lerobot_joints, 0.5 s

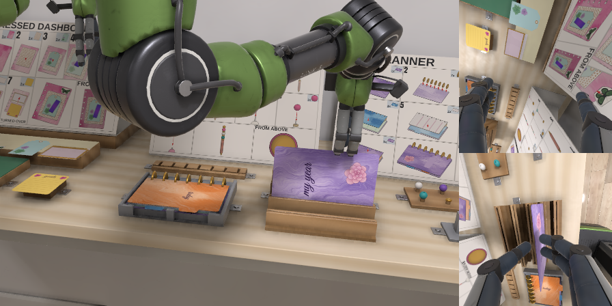R joints 33 -6 107 35 -63 134, 478 -391 159, 18 3 -98, -97 -14 -19, 13, tips 0 -15 146, 12 14 147, -12 15 146. L joints -1 19 94 -10 -76 -157, 635 217 247, 0 -9 -100, 93 36 -3, 126, tips 0 75 145, 12 -74 147, -12 -74 147. Torso joints 772. Base. Camera -339 -434 434, 89 28 -35, 31 -95 3
{"right_j1.pos": 33.1, "right_j2.pos": -6.0, "right_j3.pos": 107.3, "right_j4.pos": 35.0, "right_j5.pos": -63.4, "right_j6.pos": 133.7, "right_grip.pos": 10, "right_thumb_x.pos": 0.0, "right_thumb_y.pos": -15.5, "right_thumb_z.pos": 145.7, "right_index_x.pos": 11.5, "right_index_y.pos": 14.3, "right_index_z.pos": 146.6, "right_middle_x.pos": -11.5, "right_middle_y.pos": 14.6, "right_middle_z.pos": 146.4, "left_j1.pos": -1.1, "left_j2.pos": 19.0, "left_j3.pos": 94.4, "left_j4.pos": -10.3, "left_j5.pos": -76.3, "left_j6.pos": -157.0, "left_grip.pos": 100, "left_thumb_x.pos": 0.0, "left_thumb_y.pos": 75.2, "left_thumb_z.pos": 145.4, "left_index_x.pos": 11.5, "left_index_y.pos": -74.1, "left_index_z.pos": 146.5, "left_middle_x.pos": -11.5, "left_middle_y.pos": -74.1, "left_middle_z.pos": 146.5, "t1.pos": 771.5, "forward.pos": 0.0, "left.pos": 0.0, "turn_left.pos": 0.0}

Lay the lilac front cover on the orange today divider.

{"right_j1.pos": 32.8, "right_j2.pos": -6.3, "right_j3.pos": 104.8, "right_j4.pos": 35.4, "right_j5.pos": -60.8, "right_j6.pos": 131.9, "right_grip.pos": 1, "right_thumb_x.pos": 0.0, "right_thumb_y.pos": -9.5, "right_thumb_z.pos": 145.8, "right_index_x.pos": 11.5, "right_index_y.pos": 9.3, "right_index_z.pos": 146.6, "right_middle_x.pos": -11.5, "right_middle_y.pos": 9.0, "right_middle_z.pos": 146.5, "left_j1.pos": -1.1, "left_j2.pos": 19.0, "left_j3.pos": 94.4, "left_j4.pos": -10.3, "left_j5.pos": -76.3, "left_j6.pos": -157.0, "left_grip.pos": 100, "left_thumb_x.pos": 0.0, "left_thumb_y.pos": 75.2, "left_thumb_z.pos": 145.4, "left_index_x.pos": 11.5, "left_index_y.pos": -74.1, "left_index_z.pos": 146.5, "left_middle_x.pos": -11.5, "left_middle_y.pos": -74.1, "left_middle_z.pos": 146.5, "t1.pos": 771.5, "forward.pos": 0.0, "left.pos": 0.0, "turn_left.pos": 0.0}
